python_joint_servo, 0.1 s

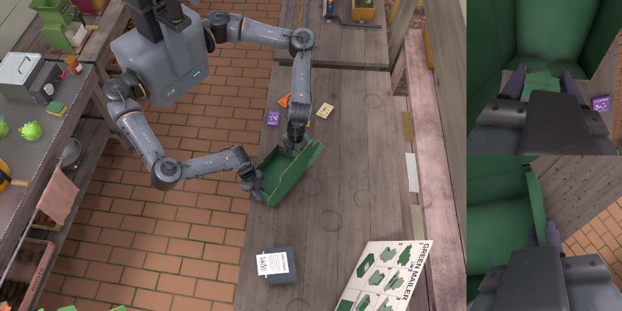R joints 73 16 -106 89 -57 -40 151, 521 -29 30, 45 3 -89, 9 -100 1, 14. L joints 85 34 -105 90 -72 -5 58, 506 202 88, 1 0 -100, -100 -5 -1, 63. Torso joints 514. Base. Camera 995 -475 1408, -43 31 -85, 69 72 -9
right.servo_j([1.279, 0.280, -1.844, 1.556, -0.988, -0.706, 2.635])
right.gripper.move(0.014)
left.servo_j([1.480, 0.601, -1.830, 1.569, -1.258, -0.080, 1.015])
left.gripper.move(0.063)
torso.move(0.514)
base.move(0.000, 0.000, 0.000)

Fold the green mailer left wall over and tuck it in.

right.servo_j([1.271, 0.279, -1.849, 1.553, -0.976, -0.709, 2.629])
right.gripper.move(0.011)
left.servo_j([1.473, 0.600, -1.834, 1.567, -1.254, -0.082, 1.014])
left.gripper.move(0.064)
